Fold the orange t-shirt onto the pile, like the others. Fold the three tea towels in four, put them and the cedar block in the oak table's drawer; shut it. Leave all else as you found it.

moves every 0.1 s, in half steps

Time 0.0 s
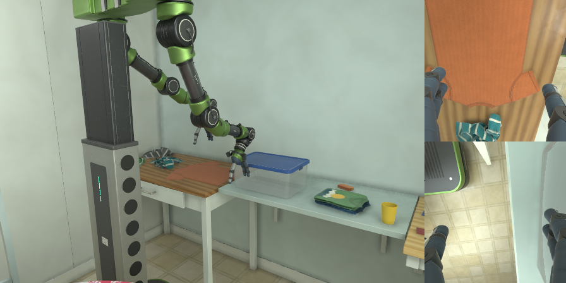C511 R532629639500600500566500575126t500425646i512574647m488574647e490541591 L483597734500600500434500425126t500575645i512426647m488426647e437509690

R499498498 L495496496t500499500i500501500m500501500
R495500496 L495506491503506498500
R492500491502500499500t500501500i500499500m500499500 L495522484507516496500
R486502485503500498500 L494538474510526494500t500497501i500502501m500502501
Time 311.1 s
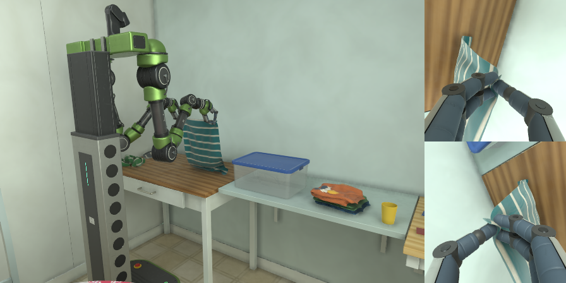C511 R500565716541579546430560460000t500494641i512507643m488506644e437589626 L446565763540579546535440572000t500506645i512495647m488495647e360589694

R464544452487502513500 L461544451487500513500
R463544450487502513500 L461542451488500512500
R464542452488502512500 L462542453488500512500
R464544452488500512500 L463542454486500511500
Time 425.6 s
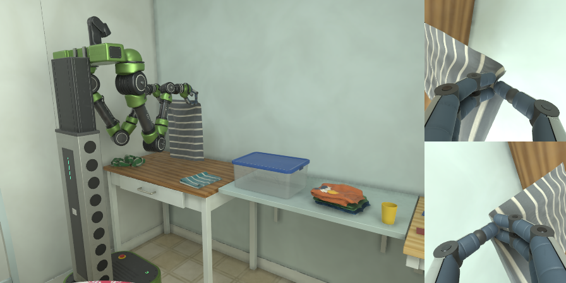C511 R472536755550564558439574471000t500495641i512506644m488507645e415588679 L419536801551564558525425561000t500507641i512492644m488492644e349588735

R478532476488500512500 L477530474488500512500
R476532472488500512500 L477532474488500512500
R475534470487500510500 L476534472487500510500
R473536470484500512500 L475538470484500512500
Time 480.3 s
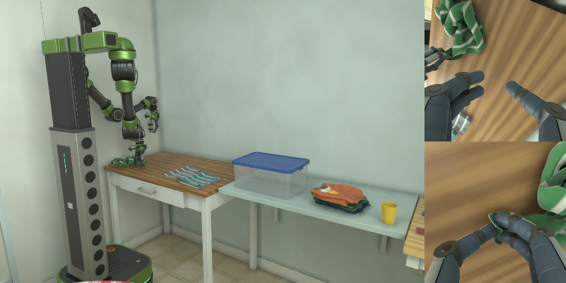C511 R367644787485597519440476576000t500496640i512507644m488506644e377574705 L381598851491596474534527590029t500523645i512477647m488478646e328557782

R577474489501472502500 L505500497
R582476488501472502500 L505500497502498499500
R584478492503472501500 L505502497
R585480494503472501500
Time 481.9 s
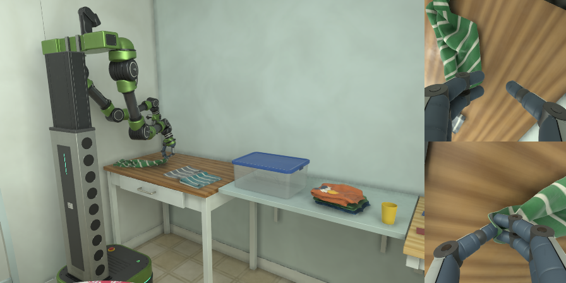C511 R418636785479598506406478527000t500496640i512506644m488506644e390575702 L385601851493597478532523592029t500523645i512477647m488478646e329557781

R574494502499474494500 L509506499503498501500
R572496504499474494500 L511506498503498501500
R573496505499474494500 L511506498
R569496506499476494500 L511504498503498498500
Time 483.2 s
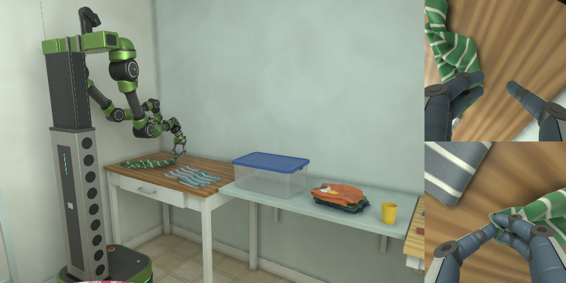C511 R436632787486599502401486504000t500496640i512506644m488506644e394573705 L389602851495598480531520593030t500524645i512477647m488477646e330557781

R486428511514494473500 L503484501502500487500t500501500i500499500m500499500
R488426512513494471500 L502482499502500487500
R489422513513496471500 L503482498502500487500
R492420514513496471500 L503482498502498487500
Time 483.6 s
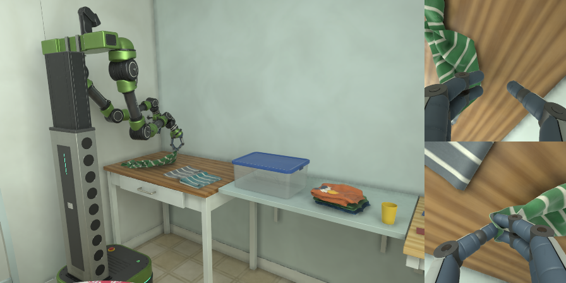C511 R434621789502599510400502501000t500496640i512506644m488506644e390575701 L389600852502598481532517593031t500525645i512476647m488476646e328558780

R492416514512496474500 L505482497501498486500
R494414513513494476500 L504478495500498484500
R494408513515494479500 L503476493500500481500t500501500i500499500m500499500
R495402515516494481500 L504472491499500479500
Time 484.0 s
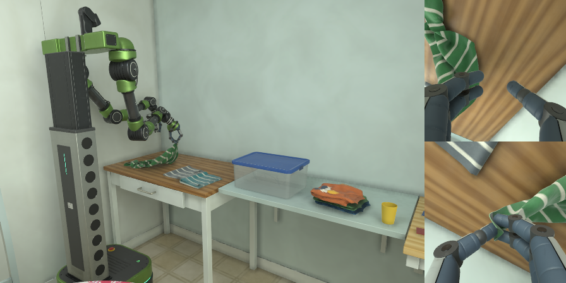C511 R434607792516597518401516499000t500496640i512506644m488506644e388576700 L391597851511598481532514594032t500525645i512476647m488476646e326560779

R498398515518494483500 L504470491499500479500
R500394519518494483500 L504468491498500480500
R500392519518494483500 L506468490498500480500t500501500i500499500m500499500
R501388521516496481500 L507466489498500480500
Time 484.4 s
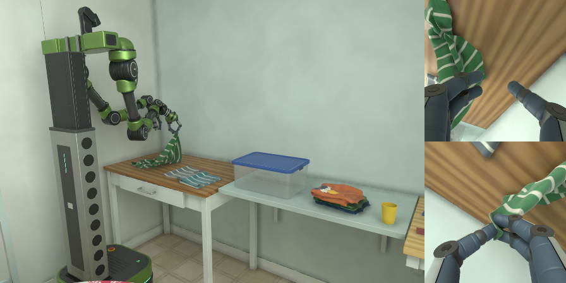C511 R434590795525593528404526497000t500496640i512506644m488506644e387575701 L392592850522596481534511593034t500526645i512475647m488475647e323562778

R502388520516496481500 L507464489498500480500
R503388517516494481500 L507464489498500480500
R503388517518494483500 L504466488498498480500i500499500m500499500
R505392513518494483500 L506468487498498480500
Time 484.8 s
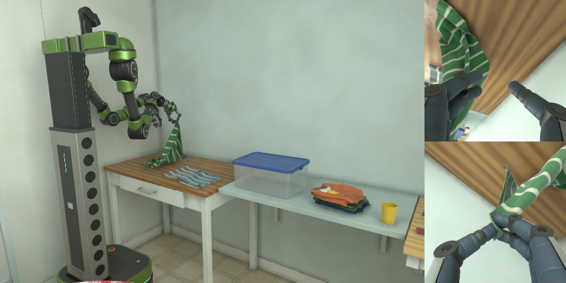C511 R435571799533587537407537498000t500497640i512506644m488506644e387574705 L393586849533592479535508593035t500527645i512475647m488475647e321563778

R505396513518494483500 L506472487498500480500
R509398511516496484500t500514493 L507472489499500482500
R509402511516496484500 L507474489497500483500t500501500
R510404508514498485500 L506476487498500485500
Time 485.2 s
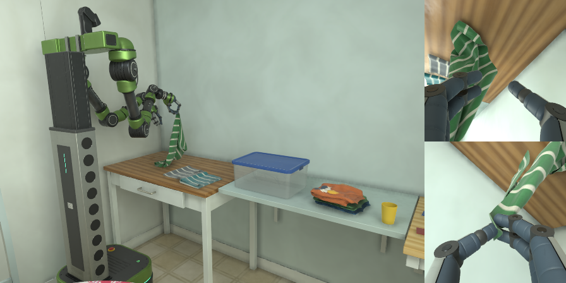C511 R436554802540580546411545499000t500497640i512507645m488507644e387572709 L395582847542588479535506593036t500527645i512474647m488474647e319565776

R510406508514498485500 L503478486498500485500
R510406506514498485500i500484492m500485493 L503478486498500485500
R510408506516498484500 L502478485498500485500t500501500i500499500m500499500
R512410504516498484500 L504476484498500485500
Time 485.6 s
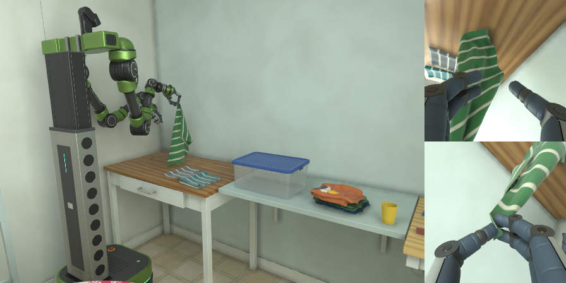C511 R438539803546572552415553502000t500497640i512507645m488507644e388570715 L396578845550584477536504593037t500528645i512474647m488474647e317566775

R512410504516498484500t500514492 L504478484498500485500
R514412503514498485500 L503480482498500485500
R514412503513498483500 L501482483498500485500i500499500m500499500
R514414501513498483500 L501482483498500485500
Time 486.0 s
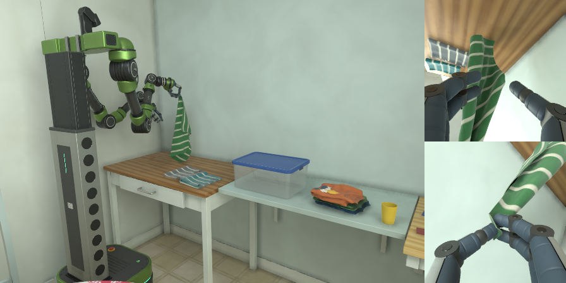C511 R440524805551563558420560505000t500497640i512507645m488506644e389567720 L396575843556579477536502593038t500528646i512473647m488473647e316567773

R514414501516496484500 L501480483497500483500
R516418500516496484500 L500482481497500483500
R518422499514498485500 L500484481496500486500
R512444497510498489500 L501488486498500489500
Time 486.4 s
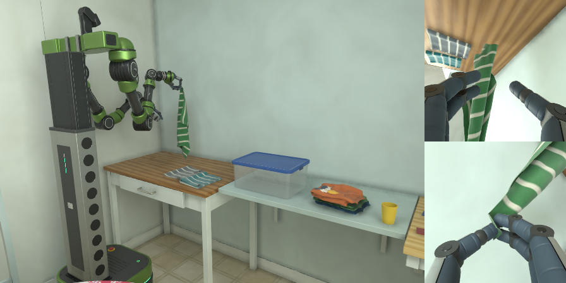C511 R443511805556553564426567509000t500497640i512507645m488506644e390564724 L397572840563573475536500593039t500528646i512472647m488472647e313569771

R507468496506500494500
hold
hold
hold
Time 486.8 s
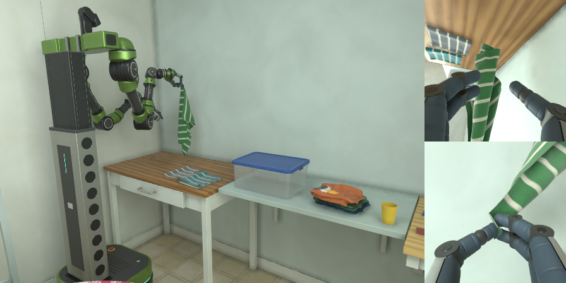C511 R444507805557550565428568510000t500497640i512507645m488506644e391563725 L397571839565572475536500593039t500528646i512472647m488472647e313569771

hold
hold
hold
hold
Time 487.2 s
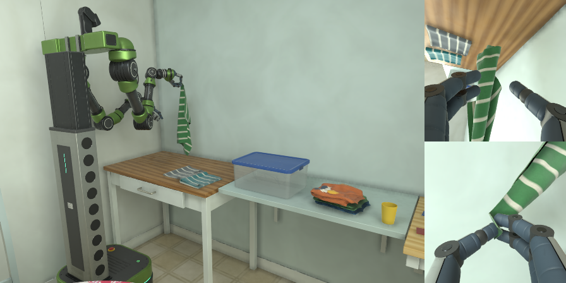C511 R444507805557550565428568511000t500497640i512507645m488506644e391563725 L397571839565572475536500593039t500528646i512472647m488472647e313569771

hold
hold
hold
hold
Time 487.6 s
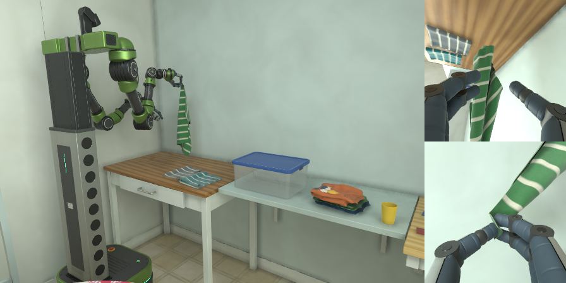C511 R444507805557550565428568510000t500497640i512507645m488506644e391563725 L397571839565572475536500593039t500528646i512472647m488472647e313569771

hold
hold
hold
hold
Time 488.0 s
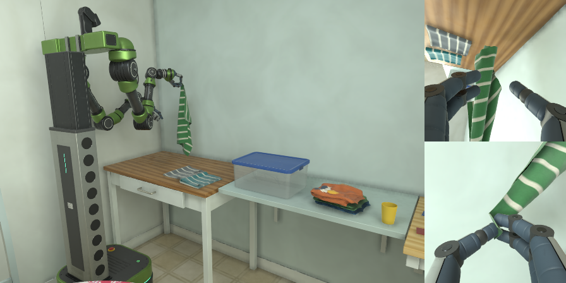C511 R444507805557550565428568510000t500497640i512507645m488506644e391563725 L397571839565572475536500593039t500528646i512472647m488472647e313569771

hold
hold
hold
hold
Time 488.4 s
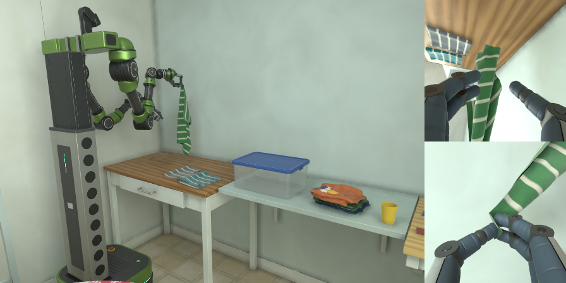C511 R444507805557550565428568510000t500497640i512507645m488506644e391563725 L397571839565572475536500593039t500528646i512472647m488472647e313569771

hold
hold
hold
hold
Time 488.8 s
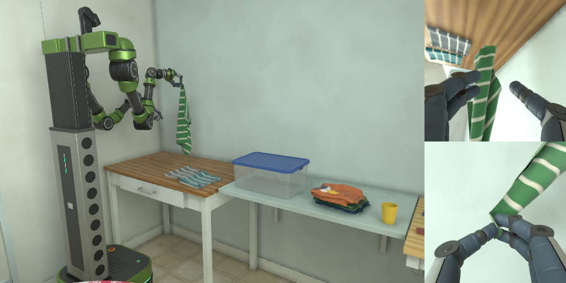C511 R444507805557550565428568510000t500497640i512507645m488506644e391563725 L397571839565572475536500593039t500528646i512472647m488472647e313569771

hold
hold
hold
hold
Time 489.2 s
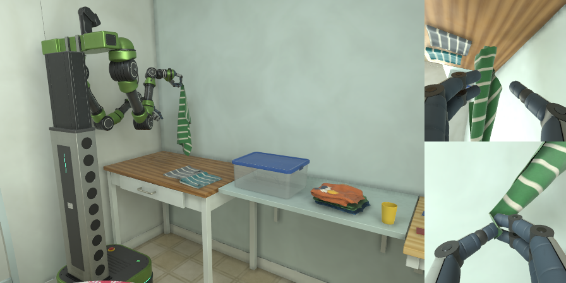C511 R444507805557550565428568510000t500497640i512507645m488506644e391563725 L397571839565572475536500593039t500528646i512472647m488472647e313569771

hold
hold
hold
hold
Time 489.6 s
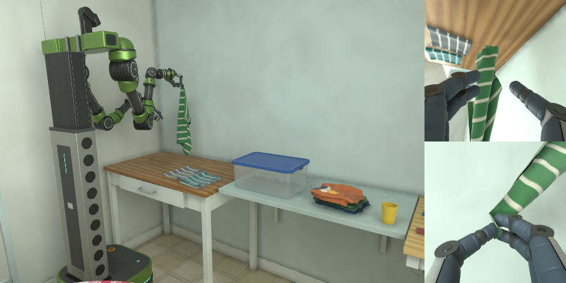C511 R444507805557550565428568510000t500497640i512507645m488506644e391563725 L397571839565572475536500593039t500528646i512472647m488472647e313569771

hold
hold
hold
hold
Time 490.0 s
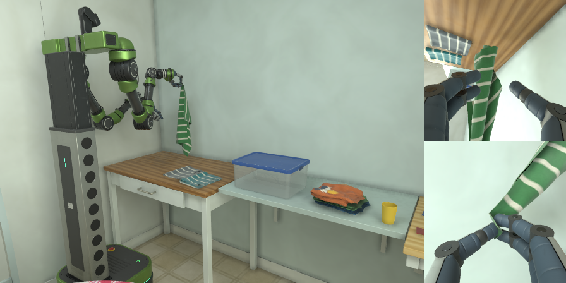C511 R444507805557550565428568510000t500497640i512507645m488506644e391563725 L397571839565572475536500593039t500528646i512472647m488472647e313569771

hold
hold
hold
hold
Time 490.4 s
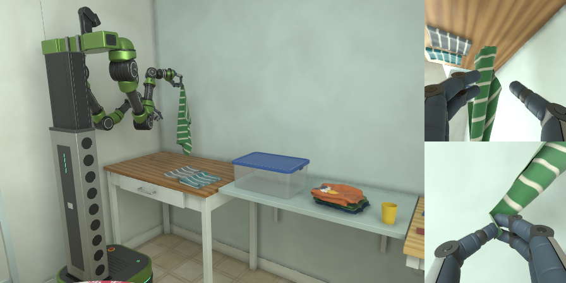C511 R444507805557550565428568510000t500497640i512507645m488506644e391563725 L397571839565572475536500593039t500528646i512472647m488472647e313569771

hold
hold
hold
hold
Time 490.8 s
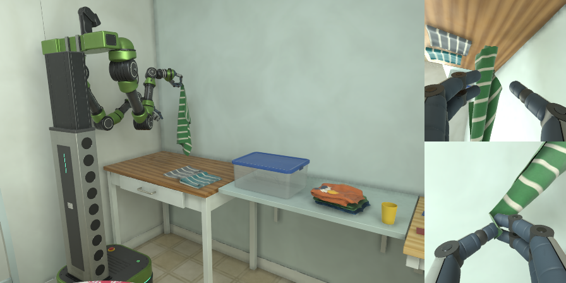C511 R444507805557550565428568510000t500497640i512507645m488506644e391563725 L397571839565572475536500593039t500528646i512472647m488472647e313569771

hold
hold
hold
hold
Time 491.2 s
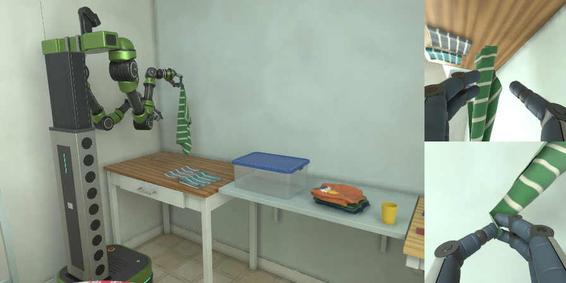C511 R444507805557550565428568510000t500497640i512507645m488506644e391563725 L397571839565572475536500593039t500528646i512472647m488472647e313569771

hold
hold
hold
R500500496508504505500 L503498493499500498500
R500500496518510510500 L508496490497502495500t500499500i500501500m500501500
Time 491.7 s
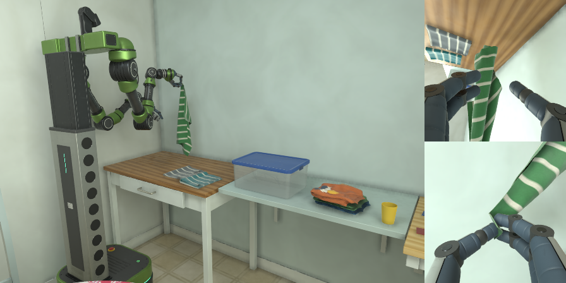C511 R444507805557550566427567512000t500497640i512507645m488506644e391563725 L397571839565571475536500593039t500528646i512472647m488472647e313569771

R500500496524514516500 L512496486498502492500
R498498497526516517500 L511494484497502490500
R498498497526516517500 L512494481497502490500i500501500m500501500
R498498497526516517500 L512492481497502490500t500499500
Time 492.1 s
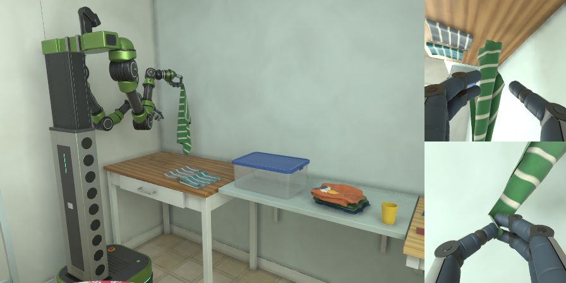C511 R444507805558545567423557528000t500497640i512507645m488506644e390563725 L399571837569567472537500593037t500527645i512473647m488473647e312570770

R498500497527516519500 L513492478496502489500i500501500m500501500
R500500496528516520500 L513492478495502487500
R500500496530514519500 L514492477494502485500i500501500m500501500
R501498497530514519500 L513492476494502485500t500499500
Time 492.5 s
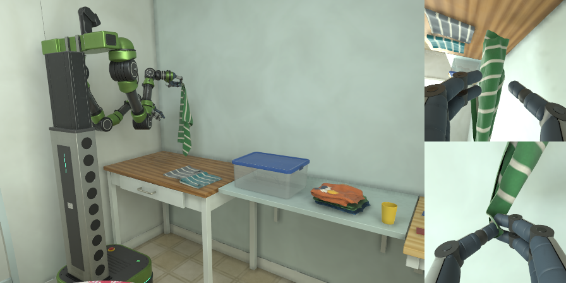C511 R444507805559541569420543543000t500497640i512507645m488506644e389563726 L402569833573561470538500592035t500527645i512474647m488474647e312571768

R499498498530514519500 L514492473494502485500i500501500m500501500
R499498498530514519500 L514490473495502484500
R498500497530514519500 L514490473495502484500i500501500m500501500
R500500496530514519500 L514490473494502485500
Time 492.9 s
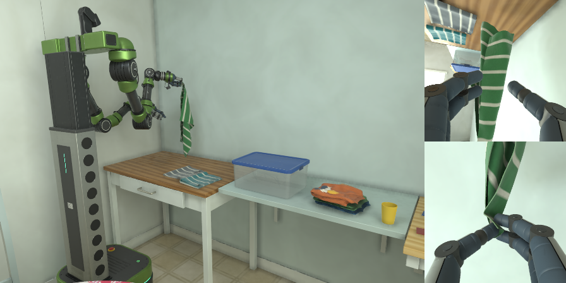C511 R444507805561535571421525555000t500497640i512507645m488506644e389563726 L404568829578554467539500592034t500526645i512475647m488475647e310572765

R500500496532514518500 L514490473494504485500t500499500i500501500m500501500
R500498496532512518500 L514490473494504485500
R500500496532512518500 L515490475495504487500
R498500497533510520500 L513492476495502487500i500501500
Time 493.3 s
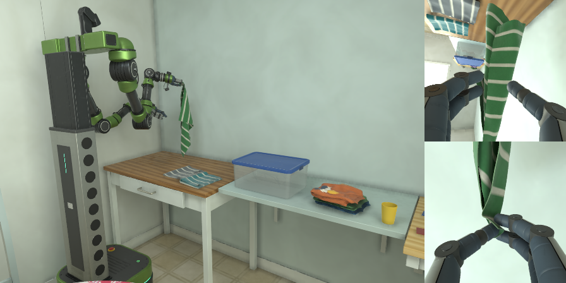C511 R444507805563528573423506564000t500497640i512507645m488506644e389563726 L407567825581546463541500591032t500525645i512476647m488476647e309573763

R498500497534508522500 L513492476495502487500m500501500
R499500498536508521500 L513492476495502487500
R501500497537508522500 L513492476495502487500
R501500497536508521500 L512492477495502487500t500499500i500501500
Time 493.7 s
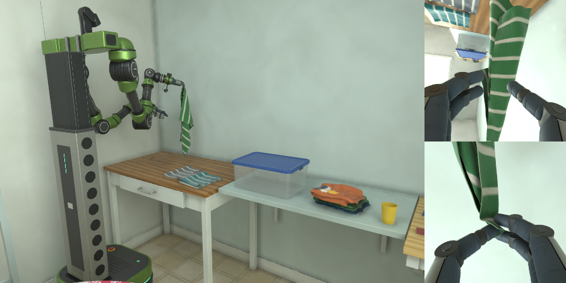C511 R444507805563521575427484566000t500497640i512507645m488506644e389563726 L409565822583539461542500591031t500525645i512476647m488476646e309574761

R500500496537508522500 L512492477495502487500
R500500496534508522500 L512492477495502487500
R500500496534508522500 L512492477495502487500
R498500497533508520500 L511492479496502489500
